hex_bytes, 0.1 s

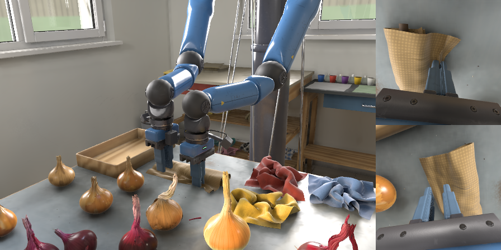R -84 416 894, 0 100 0, 65 0 76, 21. L 14 438 830, 0 100 0, -64 0 -77, 2. Base. Camera 452, -1 31 95, 100 3 0

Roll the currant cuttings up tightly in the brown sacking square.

8187F080D7FB8028E3C74800800800800800800F7C800800800
